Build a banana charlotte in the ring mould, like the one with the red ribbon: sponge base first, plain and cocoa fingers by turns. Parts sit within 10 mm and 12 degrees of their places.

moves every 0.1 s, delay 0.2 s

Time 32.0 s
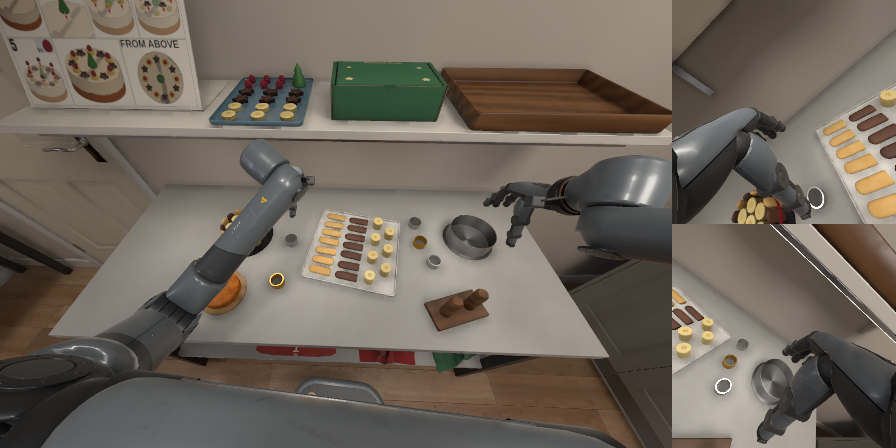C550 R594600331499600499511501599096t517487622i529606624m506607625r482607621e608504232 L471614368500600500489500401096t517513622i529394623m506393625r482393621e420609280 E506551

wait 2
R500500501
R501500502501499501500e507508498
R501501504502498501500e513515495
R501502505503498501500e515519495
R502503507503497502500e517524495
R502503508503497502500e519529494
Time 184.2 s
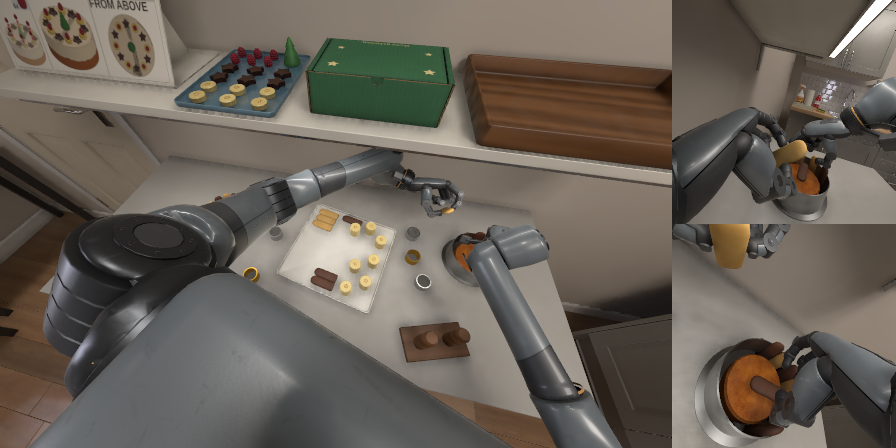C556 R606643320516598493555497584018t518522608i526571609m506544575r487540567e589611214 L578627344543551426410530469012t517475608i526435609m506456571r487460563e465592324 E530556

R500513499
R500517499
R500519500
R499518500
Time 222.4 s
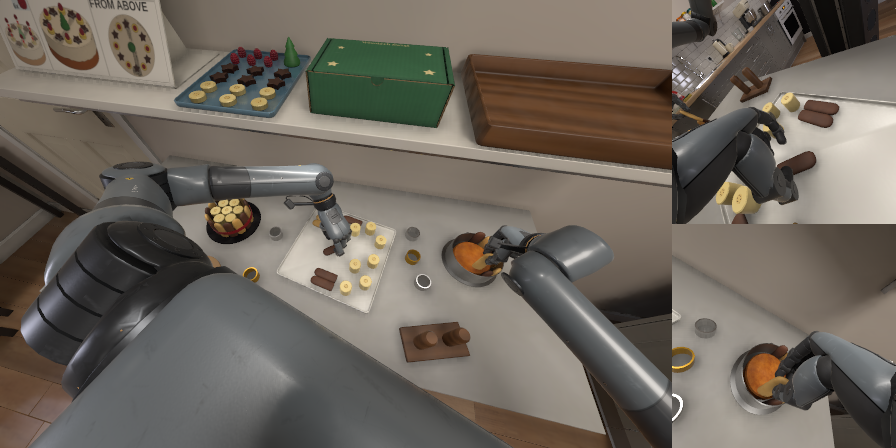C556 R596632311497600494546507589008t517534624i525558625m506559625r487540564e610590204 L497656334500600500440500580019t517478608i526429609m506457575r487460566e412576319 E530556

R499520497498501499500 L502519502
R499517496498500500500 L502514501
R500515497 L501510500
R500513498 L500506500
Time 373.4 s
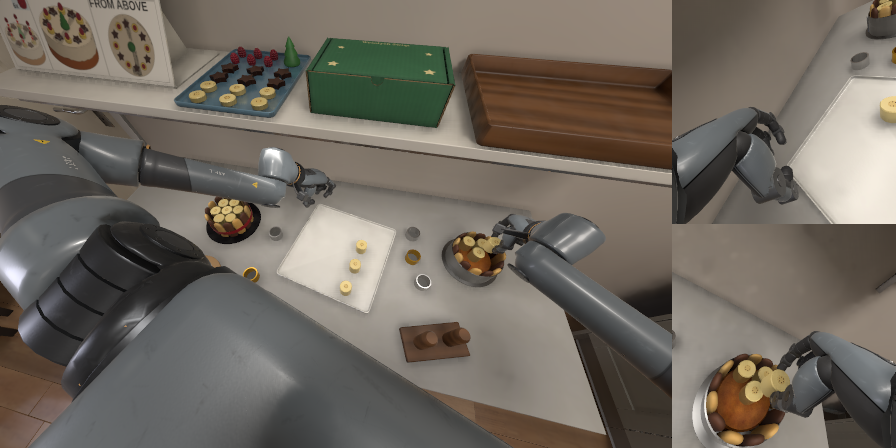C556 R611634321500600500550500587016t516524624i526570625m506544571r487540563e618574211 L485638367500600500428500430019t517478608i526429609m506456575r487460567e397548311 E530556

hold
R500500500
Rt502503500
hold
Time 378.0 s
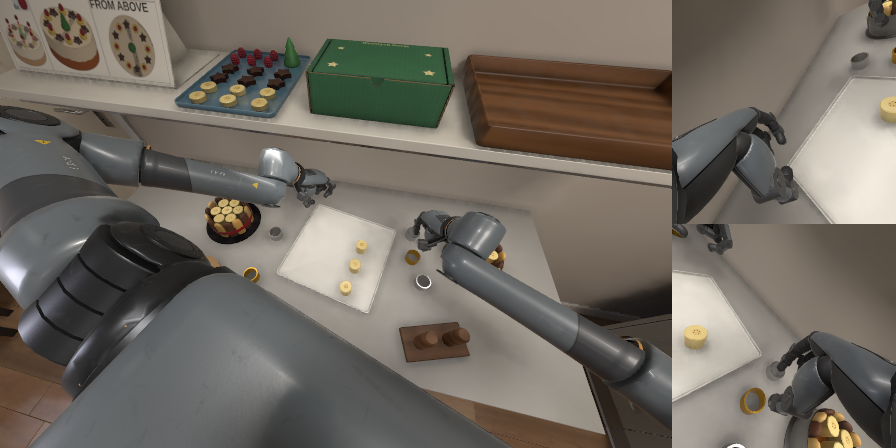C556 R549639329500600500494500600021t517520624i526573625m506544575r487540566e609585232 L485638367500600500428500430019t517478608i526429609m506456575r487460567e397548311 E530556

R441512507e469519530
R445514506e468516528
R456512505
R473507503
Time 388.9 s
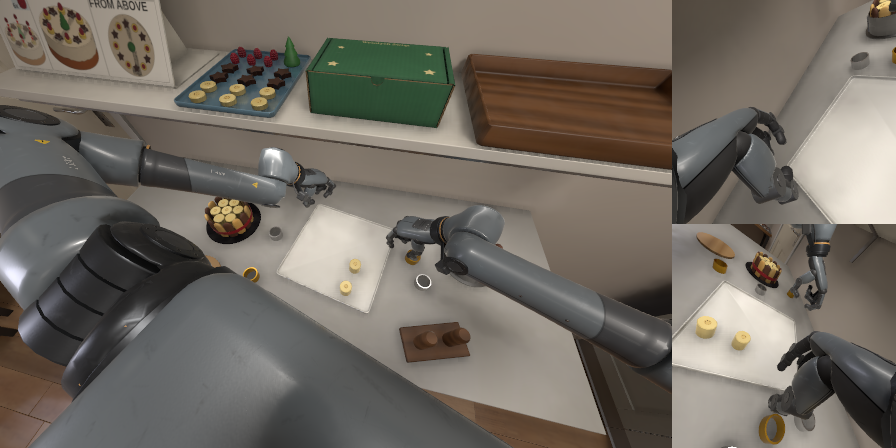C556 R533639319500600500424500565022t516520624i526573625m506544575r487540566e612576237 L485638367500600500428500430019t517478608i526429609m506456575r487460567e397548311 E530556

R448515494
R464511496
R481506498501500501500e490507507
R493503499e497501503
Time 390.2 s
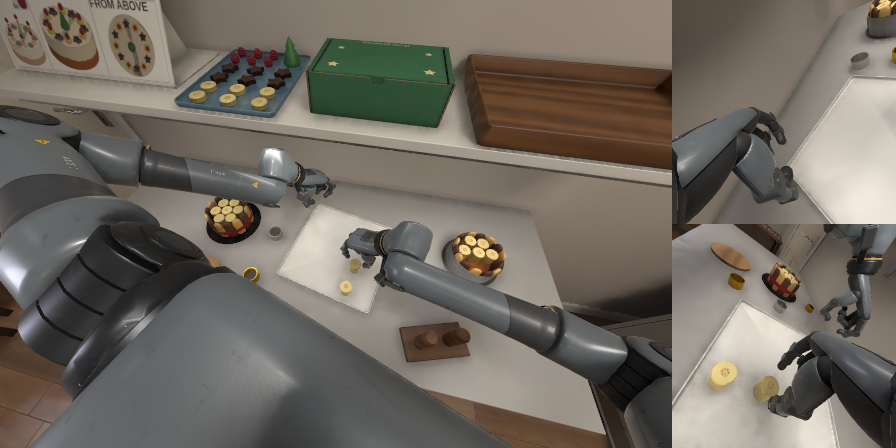C556 R513649317500600500424500565028t516516624i526577625m506544575r487540566e600589244 L485638367500600500428500430019t517478608i526429609m506456575r487460567e397548311 E530556

R500513500
R500507500
R500502500
hold
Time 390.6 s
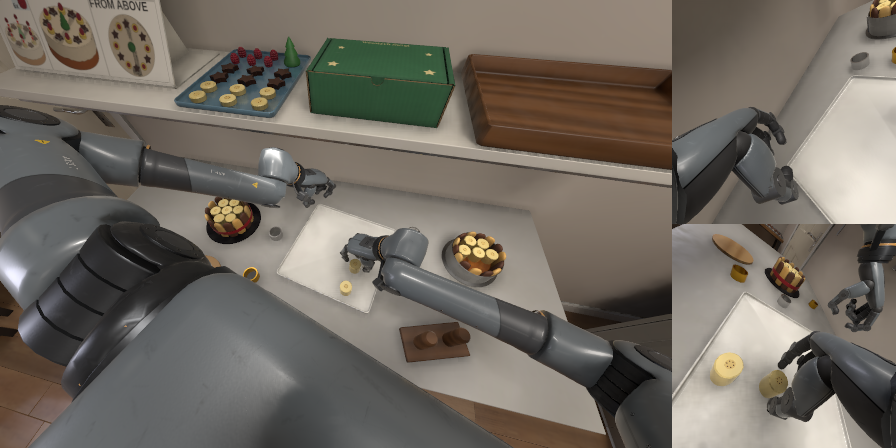C556 R513655317500600500424500565029t516515624i526577625m506544575r487540566e598591244 L485638367500600500428500430019t517478608i526429609m506456575r487460567e398548311 E530556

hold
Rt500507500i499494500
hold
Rt500507500i499493500
Rt500505500i499493500
Rt500505500i499493500
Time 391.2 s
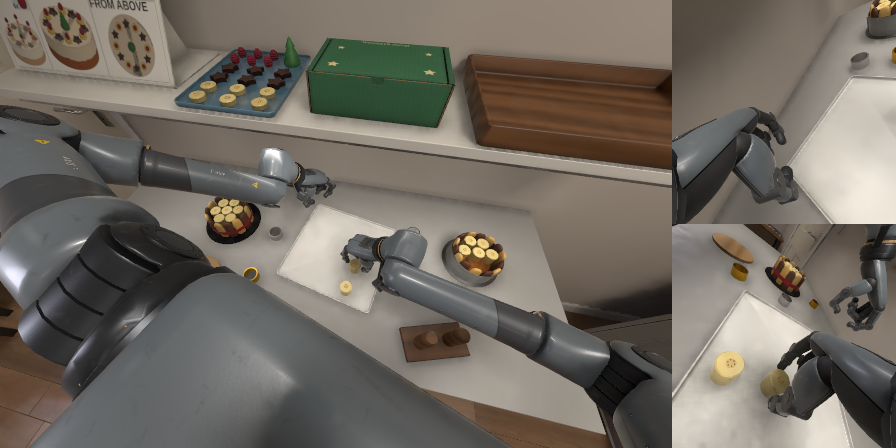C556 R513655318500600500424500565020t516521624i526572625m506544575r487540566e598591244 L485638367500600500428500430019t517478608i526429609m506456575r487460567e398548311 E530556

Rt501503499i500496499m500500499r500500499
Rm500500498r500500498
Rm500500497
Rr500500498
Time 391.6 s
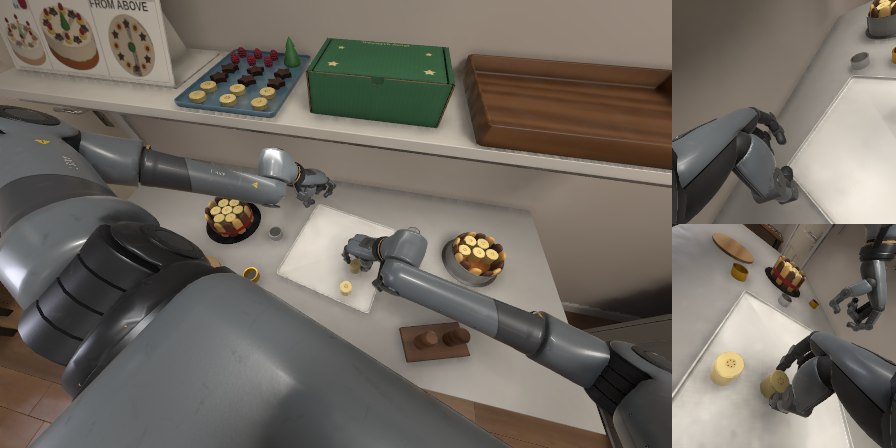C556 R513655318500600500424500565017t516522624i525569626m506544574r487540566e598591244 L485638367500600500428500430019t517478608i526429609m506456575r487460567e398548311 E530556

hold
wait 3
R500498500
R500491500
R500481500
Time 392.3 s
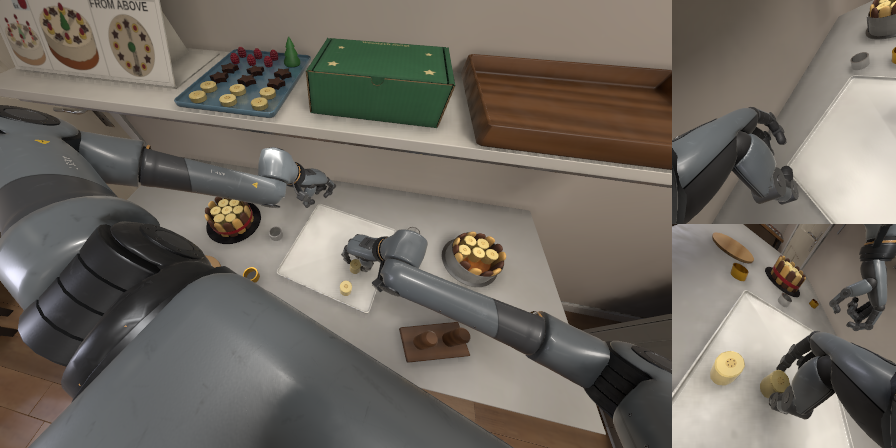C556 R513655318500600500424500565017t517522624i525569625m506544572r487540564e598591244 L485638367500600500428500430019t517478608i526429609m506456575r487460567e398548311 E530556

R502475500
R504475499
R516478500
R535480500500502500500
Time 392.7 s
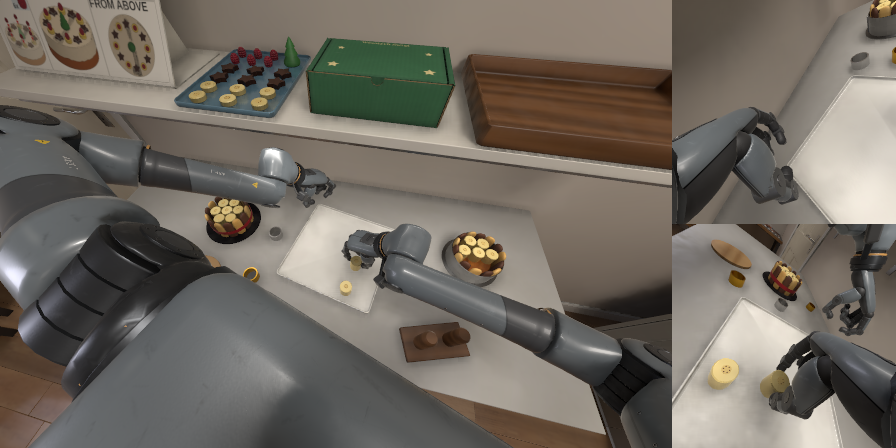C556 R514646317500600501424499565017t517522624i525569625m506544572r487540564e601587244 L485638367500600500428500430019t517478608i526429609m506456575r487460567e398548311 E530556

R551481500500503500500
R559483499499503500500
R563484499499503500500
R563486500500503500500
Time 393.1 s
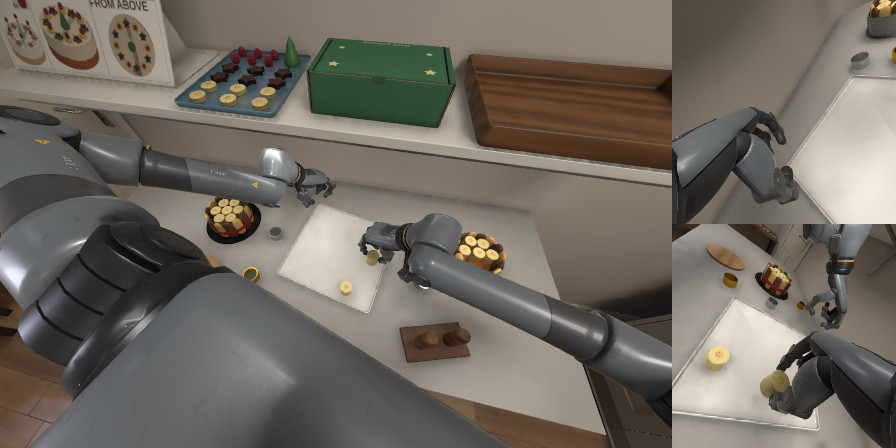C556 R530638317500600501426499567017t517522624i525569625m506544572r487540564e612577235 L485638367500600500428500430019t517478608i526429609m506456575r487460567e398548311 E530556

R563490500500503500500
R563493500
R563496499499502499500
R563499499
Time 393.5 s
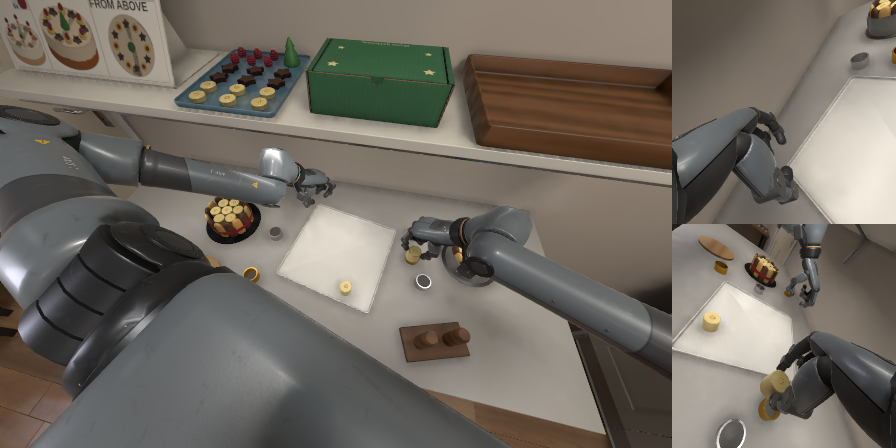C556 R558633317500600501429499571017t517522624i525569625m506544572r487540564e620565223 L485638367500600500428500430019t517478608i526429609m506456575r487460567e398548311 E530556

R562502499t499502499m500500499
R560505500500500500500
R548506500e501496496
R529505499
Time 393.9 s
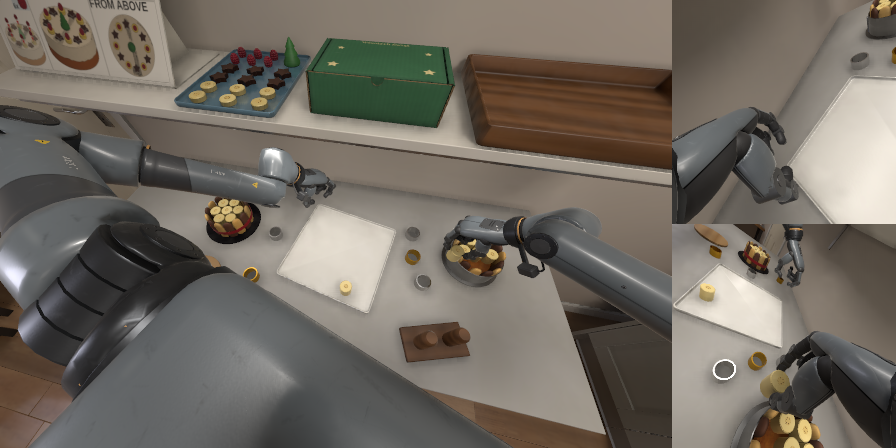C556 R585633317500600500430500572018t516522623i525569625m506544571r487540564e621560217 L485638367500600500428500430019t517478608i526429609m506456575r487460567e397548311 E530556

R515502500
Rt501503500
hold
hold
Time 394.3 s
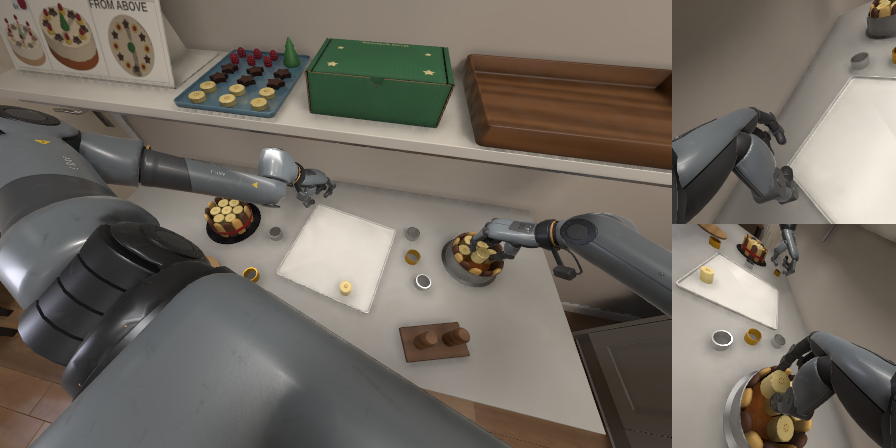C556 R597635316500600500430500572017t515522623i525569625m506544571r487540564e621560216 L485638367500600500428500430019t517478608i526429609m506456575r487460567e397548311 E530556

hold
R500503498500500501500
R500507497
R500512498500500501500
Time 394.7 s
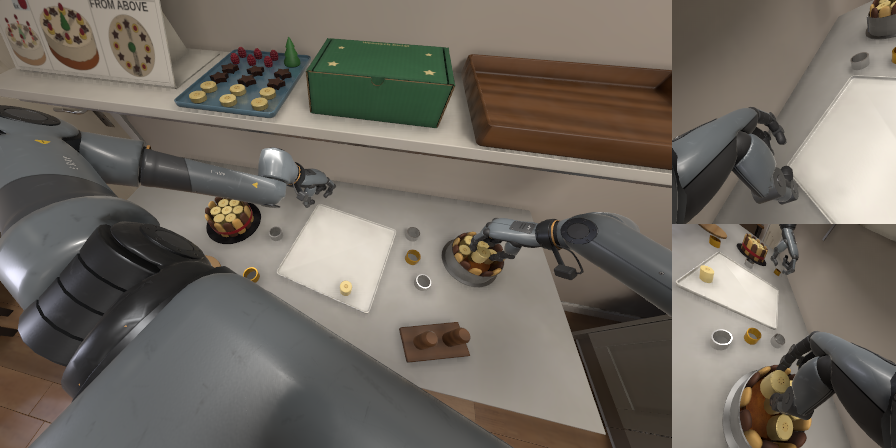C556 R597635316500600500430500572017t516522623i525569625m506544571r487540564e621560216 L485638367500600500428500430019t517478608i526429609m506456575r487460567e397548311 E530556

R499516499
R499518501
R500517502
R499516502
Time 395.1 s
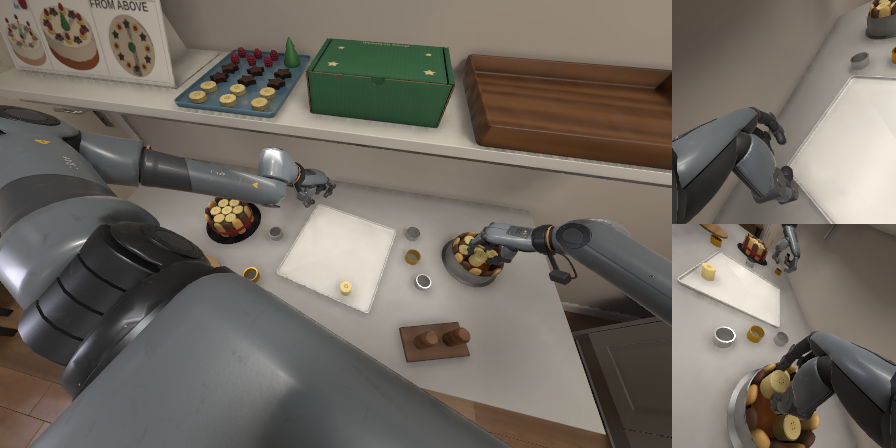C556 R596640316498600500430499572017t516522623i525569625m506544571r487540564e621563217 L485638367500600500428500430019t517478608i526429609m506456575r487460567e397548312 E530556

R499514501
R499510500
R500507499
R500505499
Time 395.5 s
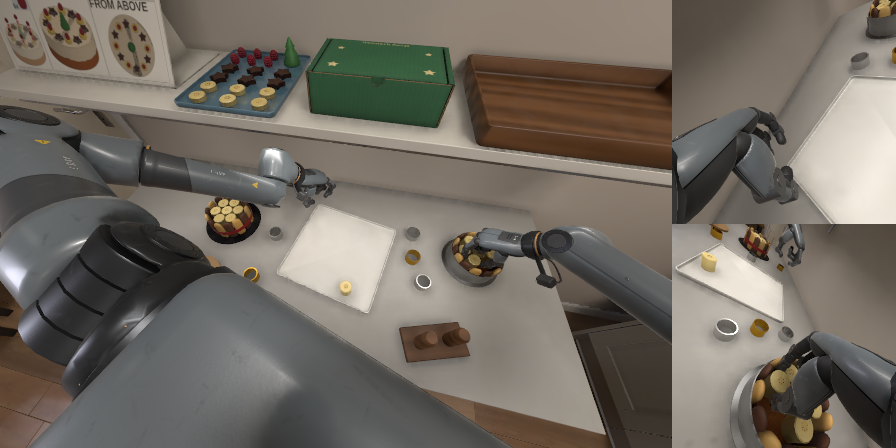C556 R596647317498600500430499572017t516522623i525568625m506544571r487540564e620567219 L485638367500600500428500430019t517478608i526429609m506456575r487460567e397548311 E530556

hold
hold
R498500499
hold
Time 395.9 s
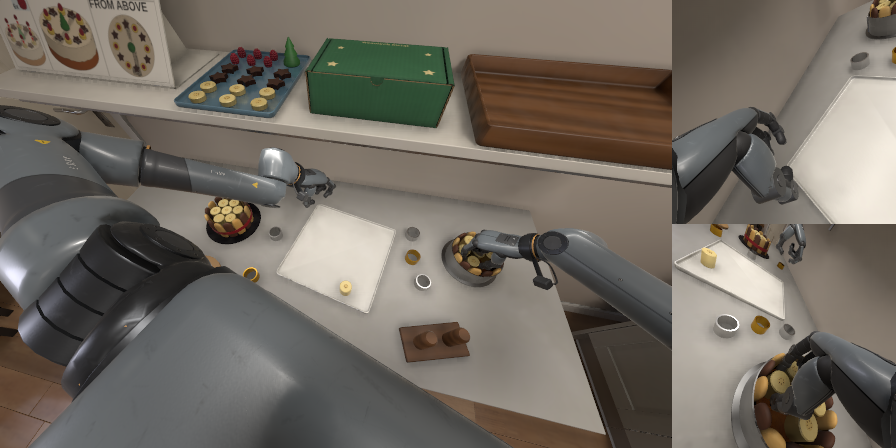C556 R597648317498600500430499572017t516522623i525568625m506544571r487540564e619567219 L485638367500600500428500430019t517478608i526429609m506456575r487460567e397548311 E530556

hold
Rt501501500i500499500
Rt500501500i500501500
Rt500499500
Rt500498500i500502500
Rt500498500i500503500
Rt500498500i500504500
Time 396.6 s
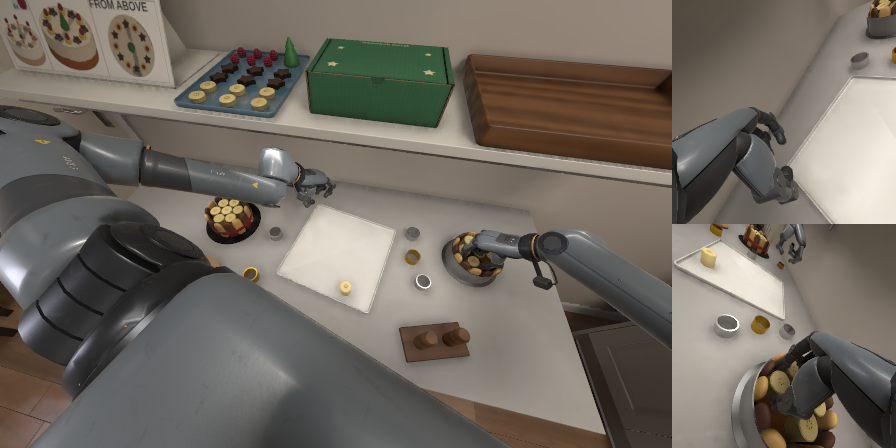C556 R597648317498600500431499572019t516520623i525568625m506544571r487540564e619567219 L485638367500600500428500430019t517478608i526429609m506456575r487460567e397548311 E530556

hold
Ri500505500
Rt500501500i500505501
Ri500506501
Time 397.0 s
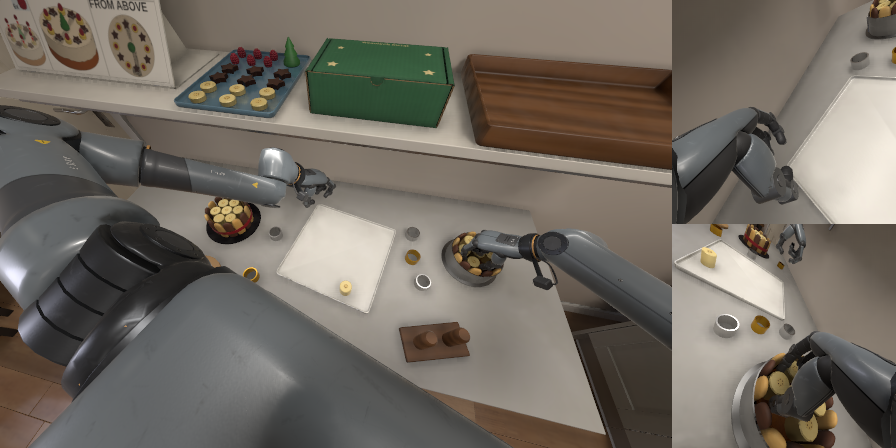C556 R597648317498600500431499572021t516518623i525568625m506544571r487540564e619567219 L485638367500600500428500430019t517478608i526429609m506456575r487460567e397548311 E530556

hold
Rt500501500i500506500
R497497500
R497491500i501506500
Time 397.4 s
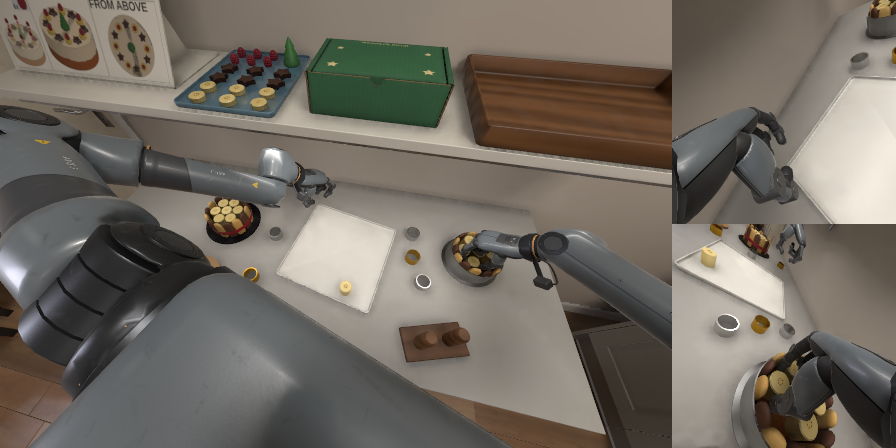C556 R597648317499600500431499572021t516520623i526570625m506544571r487540564e619567219 L485638367500600500428500430019t517478608i526429609m506456575r487460567e397548311 E530556

R497484500i501506501
R498478499
R494480498500503500500i500501500e504485494
R485487497500510500500i500498500m500500501r500500501
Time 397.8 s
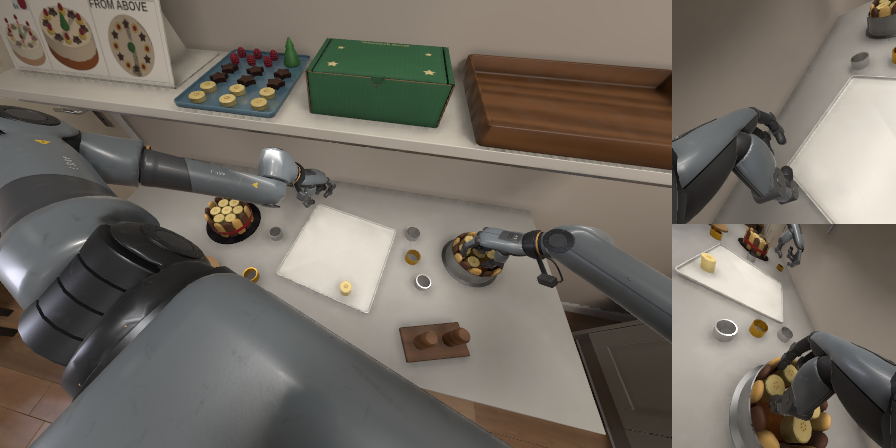C556 R596641316499600500431499572024t516520623i526577626m506544571r487540564e621565217 L485638367500600500428500430019t517478608i526429609m506456575r487460567e398548311 E530556

R474493495500517500500t501500500i500497499m500500503r500500502
R464494493500522499500m500500503r500500502e500506482
R459494491500524500500r500500502e496522482
R455495491500527500500m500500501
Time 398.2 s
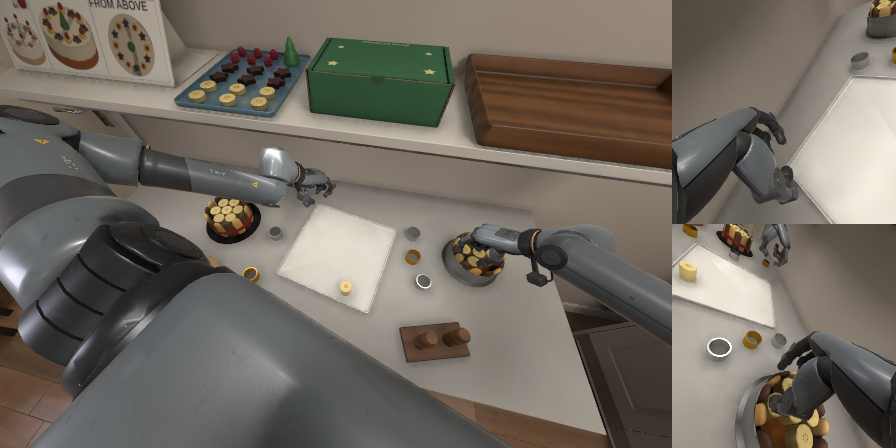C556 R584638314500600500452500588022t516520623i526573625m506544574r487540565e621562212 L485638367500600500428500430019t517478608i526429609m506456575r487460567e397548311 E530556

R451497491500530500500m500500501
R447498490501534500500
R442500490501537499500
R439501489501538499500
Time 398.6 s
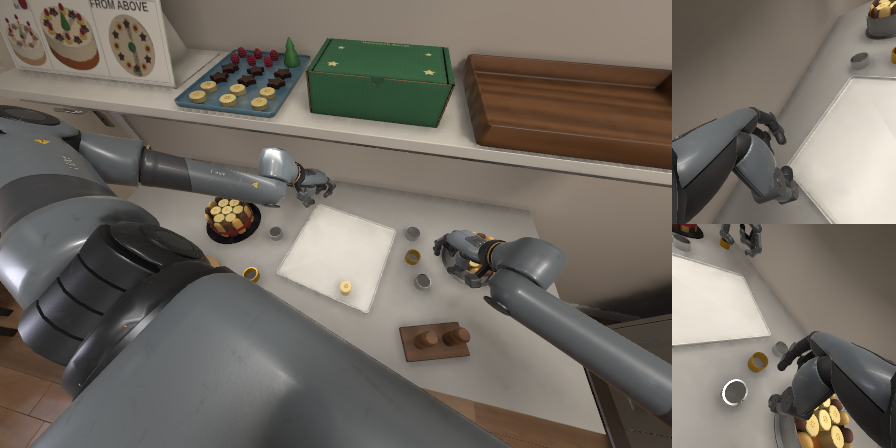C556 R565637310499600499490500600022t517520623i526573625m506544575r487540566e616579210 L485638367500600500428500430019t517478608i526429609m506456575r487460567e397548312 E530556

R437503488500534499500e452556535
R435506488500527499500e448546537
R435510488500515499500e451535532
R437513487e456525525
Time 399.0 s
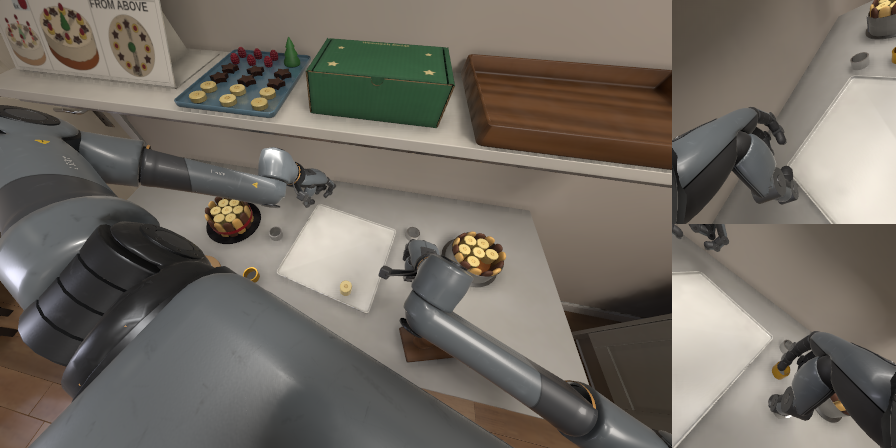C556 R538638305500600501539500592022t517520623i526573625m506544575r487540566e596604223 L485638367500600500428500430019t517478608i526429609m506456575r487460567e398548311 E530556

R440515487499501500500e459519520
R446514488
R463510492
R480506496500499500500
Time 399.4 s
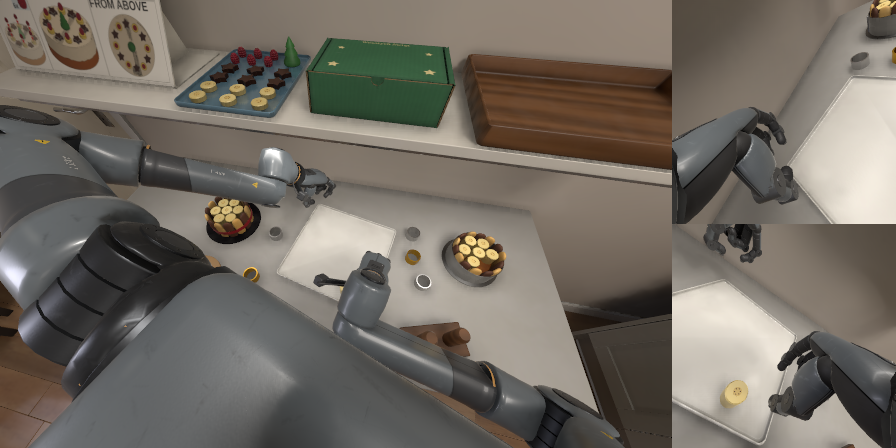C556 R510644300500600500544500590022t517520623i526573625m506544575r487540566e578613232 L485638367500600500428500430019t517478608i526429609m506456575r487460567e398548311 E530556

R492504498
hold
R501500500
hold
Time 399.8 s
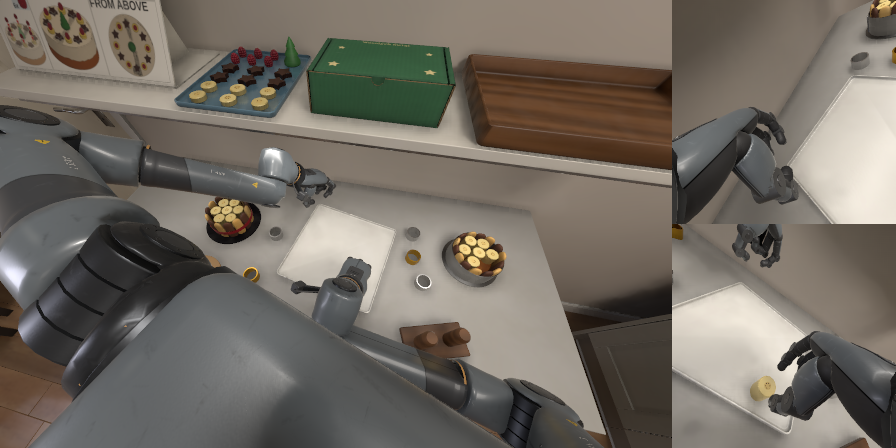C556 R507645299500600500543500590022t517520623i526573625m506544575r487540566e574614233 L485638367500600500428500430019t517478608i526429609m506456575r487460567e397548311 E530556

hold
hold
R500506500t500496500i500504500
R501512500t500495500
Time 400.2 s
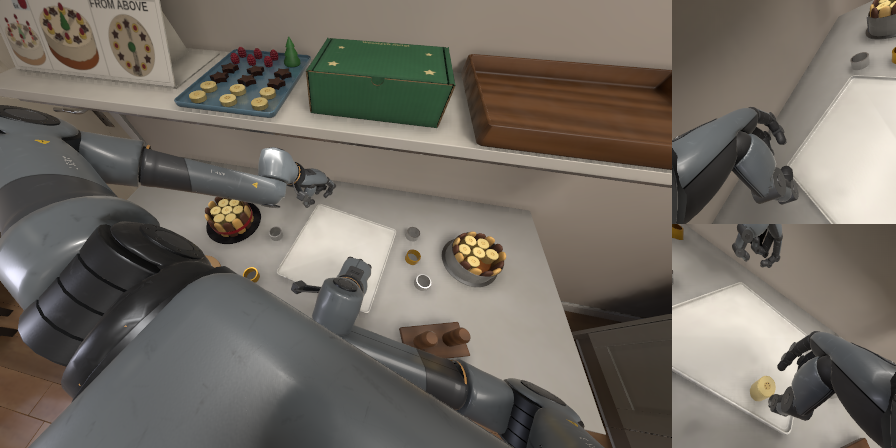C556 R507645299500600500543500590022t517520623i526573625m506544575r487540566e574614233 L485638367500600500428500430019t517478608i526429609m506456575r487460567e398548311 E530556

R501516500
R500516500
R500515500
R500512500e502499500
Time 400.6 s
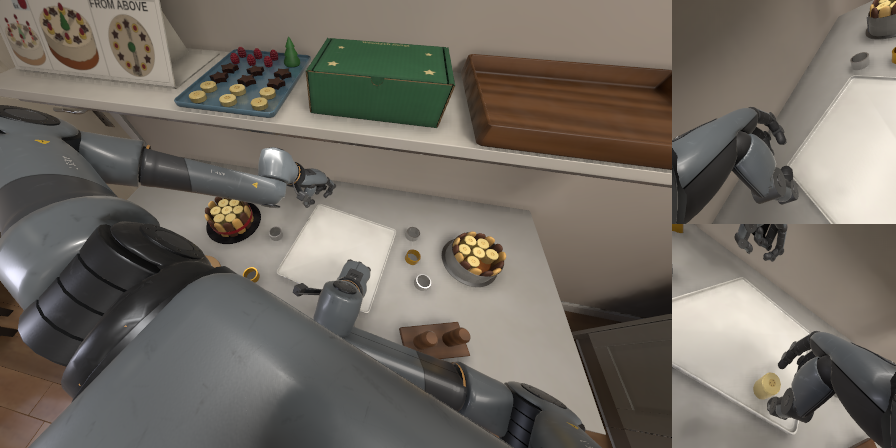C556 R507652299500600500543500590028t517515623i526577625m506544575r487540566e574614232 L485638367500600500428500430019t517478608i526429609m506456575r487460567e398548311 E530556

R501507500
hold
R500500500
hold
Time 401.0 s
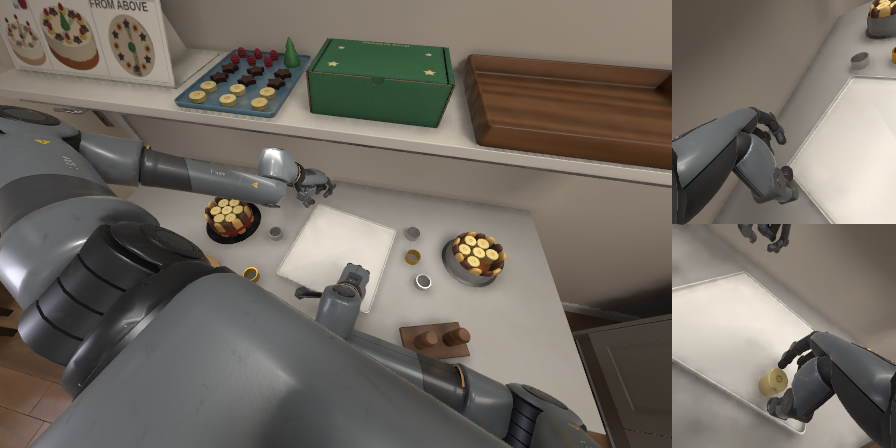C556 R507655299500600500543500590029t517515623i526577625m506544575r487540566e575614231 L485638367500600500428500430019t517478608i526429609m506456575r487460567e398548311 E530556

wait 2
Rt500506500i499496500
hold
Rt500506500i499496500
Rt500504500i499496500
Rt500503500i499496500
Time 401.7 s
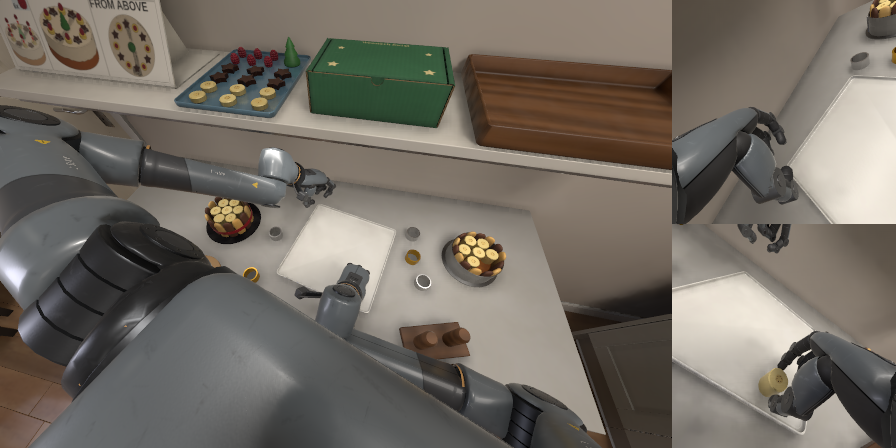C556 R507655299500600500543500590020t517521623i526573625m506544575r487540566e575614231 L485638367500600500428500430019t517478608i526429609m506456575r487460567e398548311 E530556

Rt500503500i500496500
Rt500504500i499496500
Rt500502500i500498500
Rm500500498r500500498
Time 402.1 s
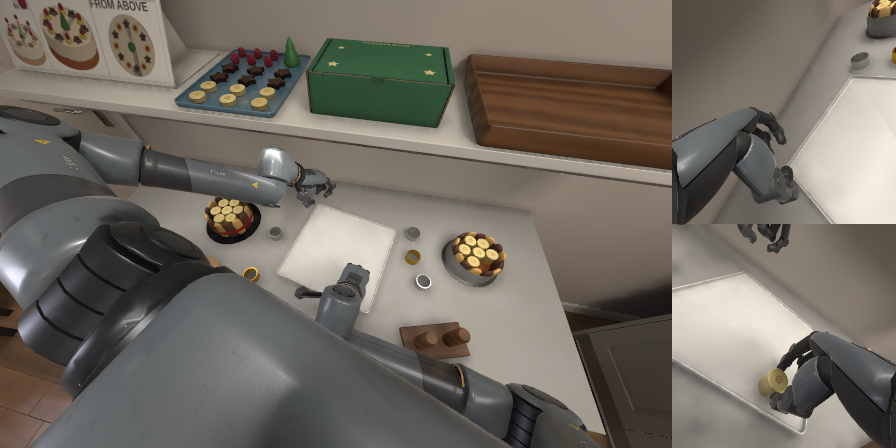C556 R507655299500600500543500590017t516523624i526570625m506544575r487540566e575614232 L485638367500600500428500430019t517478608i526429609m506456575r487460567e398548311 E530556

Rm500500497
Rt501503499i500497499r500500498
Rr500500498
hold
hold
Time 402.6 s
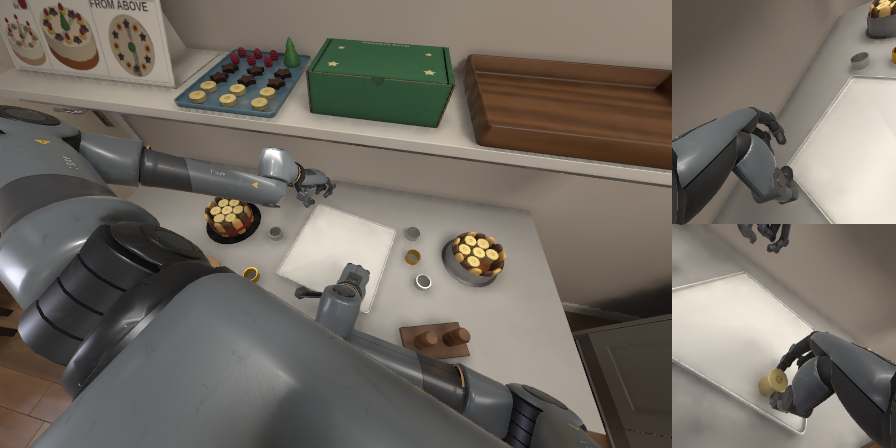C556 R507655299500600500543500590016t517524623i526569625m506544572r487540564e575614231 L485638367500600500428500430019t517478608i526429609m506456575r487460567e398548311 E530556

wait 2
R500495500
R500487500
R500480500
R501475500
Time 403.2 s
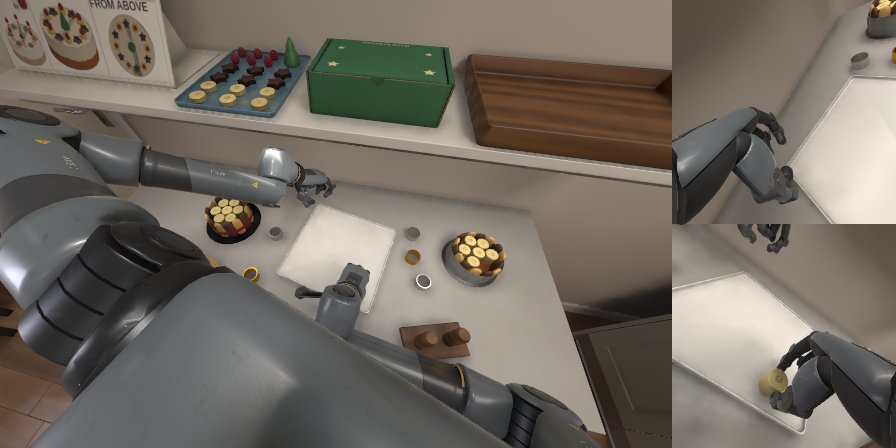C556 R507653299500600500543500590016t517524623i526569625m506544572r487540563e574614232 L485638367500600500428500430019t517478608i526429609m506456575r487460567e398548311 E530556

R507476501
R519481502e515494500
R535486504
R550485507
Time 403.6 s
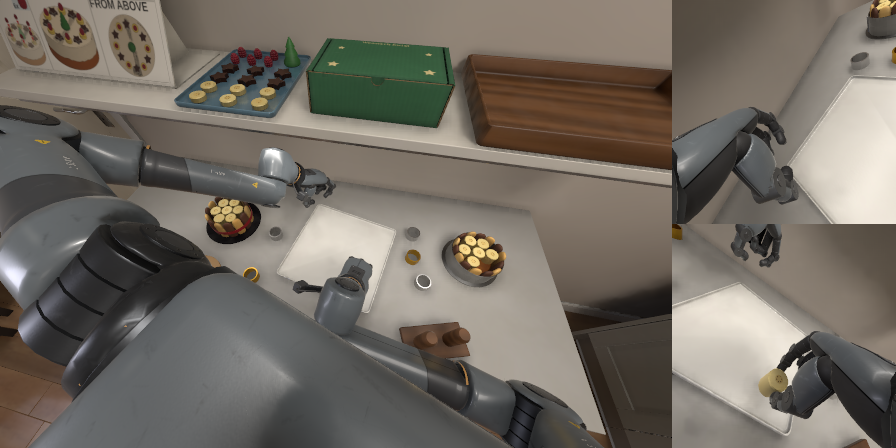C556 R509643300500600500543500590016t517524623i526569625m506544572r487540563e577613232 L485638367500600500428500430019t517478608i526429609m506456575r487460567e398548311 E530556

R558485507500501500500
R560486507e538481478
R559488507500505500500e533480479
R559489508500512500500e523485481
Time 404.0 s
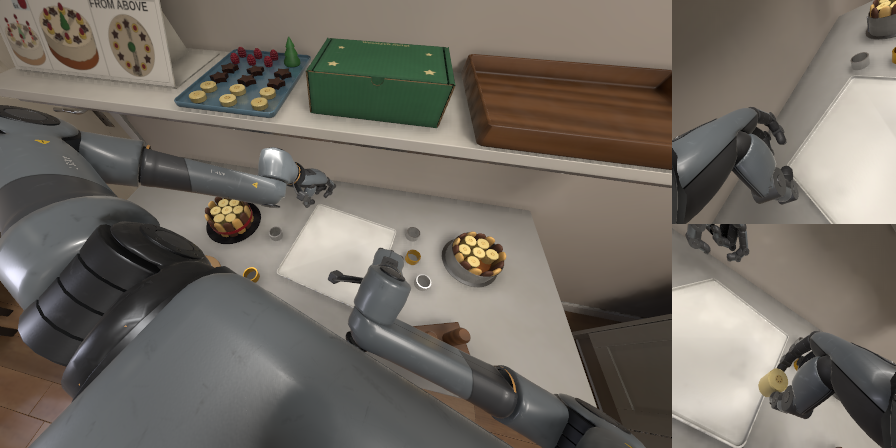C556 R531637302500600500544500590016t517524623i526569625m506544572r487540563e593606224 L485638367500600500428500430019t517478608i526429609m506456575r487460567e397548311 E530556

R560492508500519499500e514490484
R560494507500524499500e508494489
R560496507500527500500e505497493
R560498507500528500500e503499497
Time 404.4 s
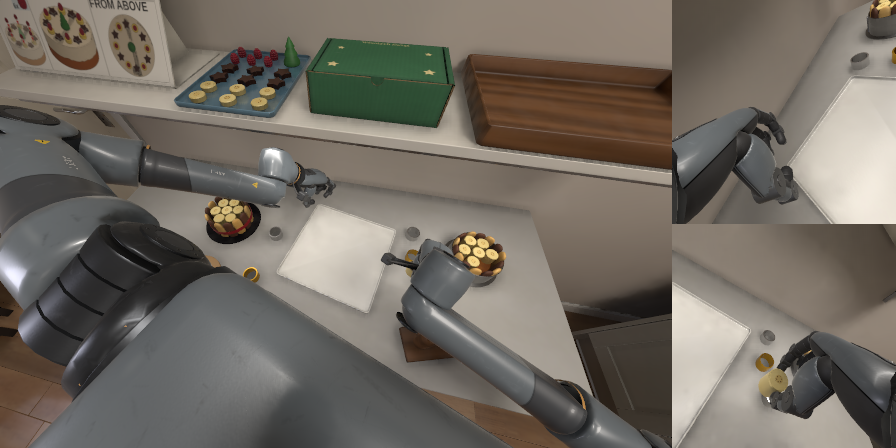C556 R557633305500600500561500579016t517524623i526569625m506544572r487540563e600601217 L485638367500600500428500430019t517478608i526429609m506456575r487460567e398548311 E530556

R559500507500528499500e501499500
R559501507500528499500e500499504
R558503507500527499500e500499507
R555505507500525499500e499499509
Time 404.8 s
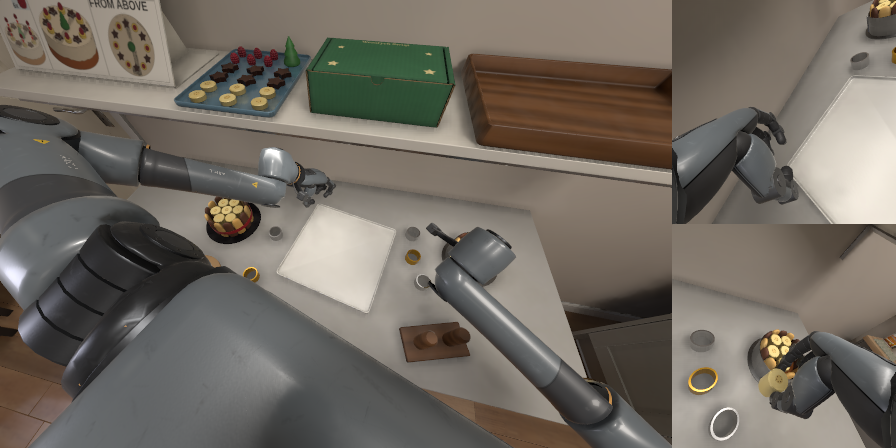C556 R587632309499600500591501543016t517524623i526569625m506544572r487540563e601600216 L485638367500600500428500430019t517478608i526429609m506456575r487460567e397548311 E530556

R543505506500520499500e499499509
R526503503500513499500
R512501501500506499500
hold
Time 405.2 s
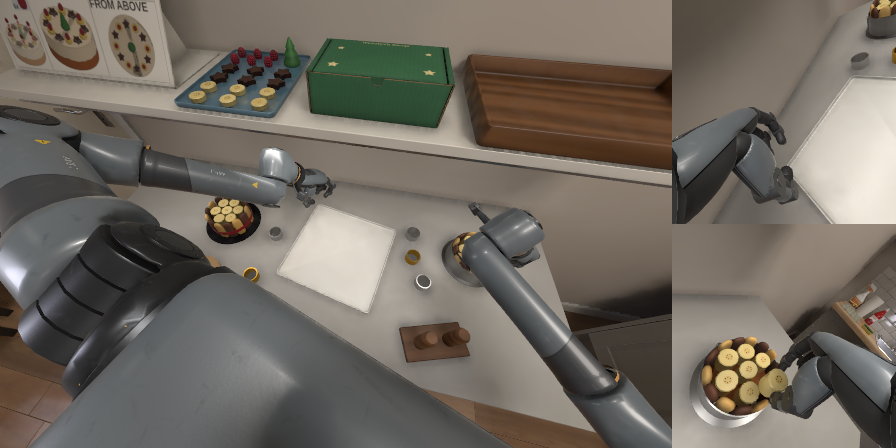C556 R605634311500600500599501515016t517524623i526569625m506544572r487540563e601600220 L485638367500600500428500430019t517478608i526429609m506456575r487460567e397548311 E530556

hold
hold
hold
R501503501501500501500
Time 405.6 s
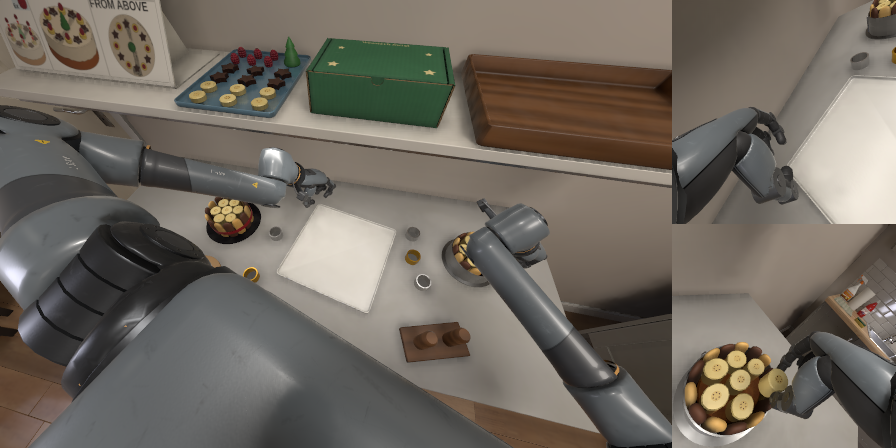C556 R607634311500600500599500512016t517524623i526569625m506544572r487540563e601600220 L485638367500600500428500430019t517478608i526429609m506456575r487460567e398548312 E530556

R502507501
R501512500
R500516500t499503500m500500499
R500517500
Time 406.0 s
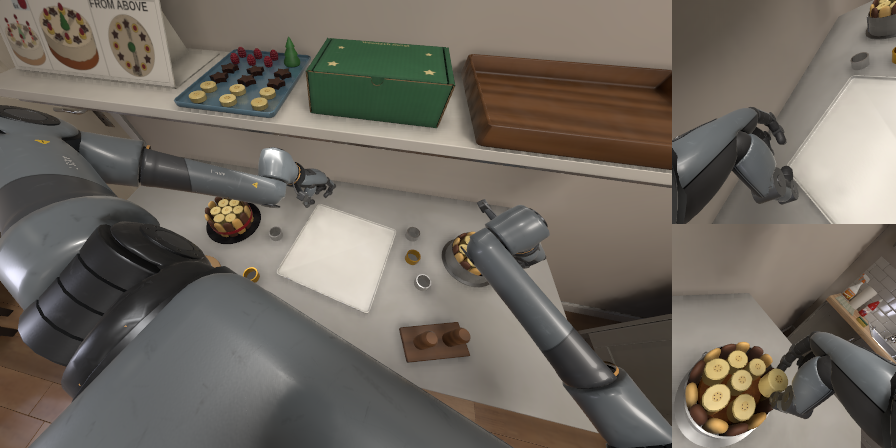C556 R607637311499600501599501512016t517524623i526569625m506544572r487540563e600601219 L485638367500600500428500430019t517478608i526429609m506456575r487460567e397548311 E530556

R500517500
R499516499
R499514499
R500510500
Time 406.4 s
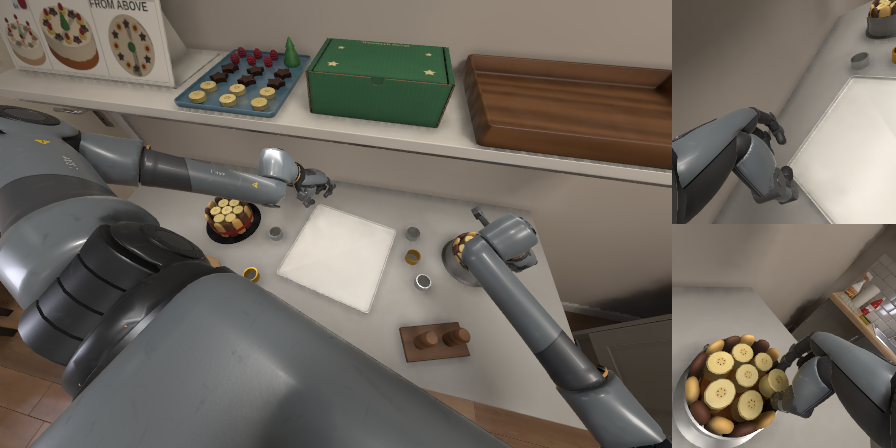C556 R607645311499600500599501512016t515524624i526569625m506544571r487540563e599602218 L485638367500600500428500430019t517478608i526429609m506456575r487460567e397548311 E530556

R500507500
hold
R500501500
Rt502502500i500497500
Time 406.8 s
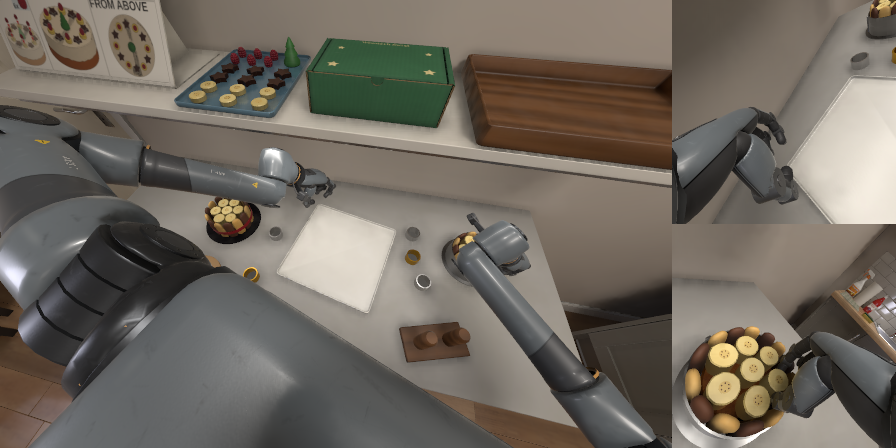C556 R607648311499600501599501512016t515524624i526569625m506544571r487540563e598603218 L485638367500600500428500430019t517478608i526429609m506456575r487460567e397548311 E530556

hold
hold
hold
Ri500498500
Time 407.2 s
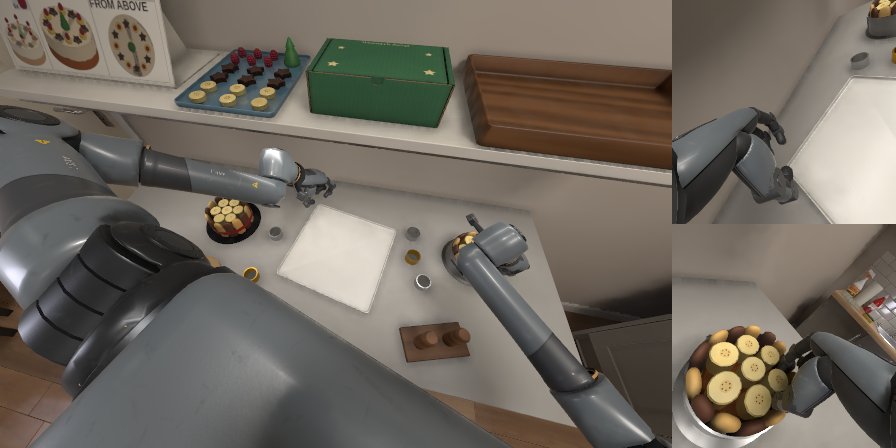C556 R607648311499600501599501512016t517524624i526569625m506544571r487540563e598603218 L485638367500600500428500430019t517478608i526429609m506456575r487460567e398548311 E530556

Rt500501500i500499500
Rt500499500i500501500
Ri500501500
Rt500498500i500502500
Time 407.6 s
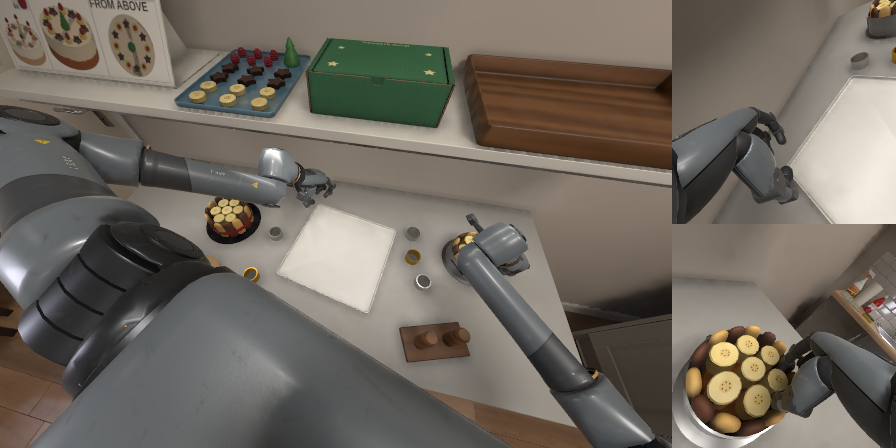C556 R607648311499600501599501512017t517523624i526570625m506544571r487540563e598603218 L485638367500600500428500430019t517478608i526429609m506456575r487460567e398548311 E530556

Rt500497500i500503500
Rt500497500i500503500
Rt500497500
Rt500497500
